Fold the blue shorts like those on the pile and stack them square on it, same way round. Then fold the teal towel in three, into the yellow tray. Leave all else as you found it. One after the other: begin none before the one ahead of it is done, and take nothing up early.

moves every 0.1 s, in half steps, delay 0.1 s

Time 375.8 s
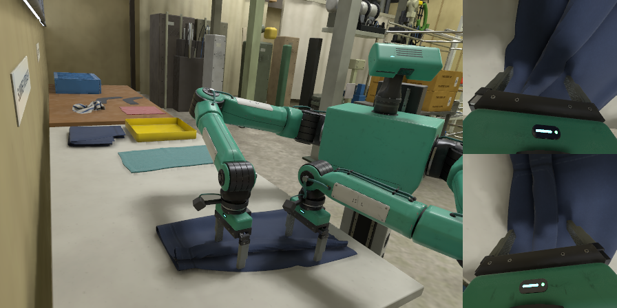C518 R508624422500600501453499588110e484543507 L559623434500600500452500588110e626572369

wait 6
R502498500
R502494500
R504496496 L504498496
R506496492 L508498490
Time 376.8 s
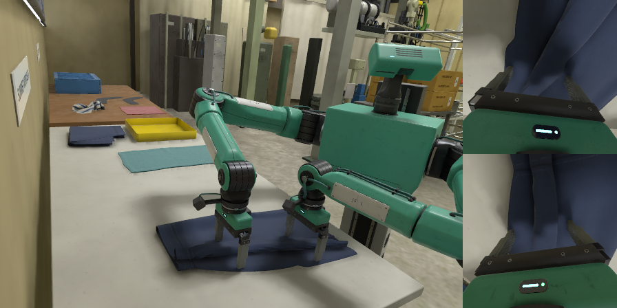C518 R508624422500600500453500588110e484543507 L560623433500600500452500588110e626572369

R511498485 L511500485e514490491
R513498479 L513500481e519490489
R515498477 L515498477e525500487
R517498475 L515498473e527504487
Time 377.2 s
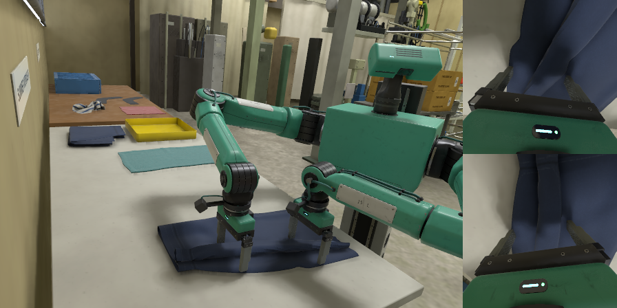C518 R510624418500600500453500588110e485543503 L562623429500600500452500588110e630571366

R517498475 L515500475e527502487
R515498475 L517500475
R515498475 L517500475
R515500475 L515500475
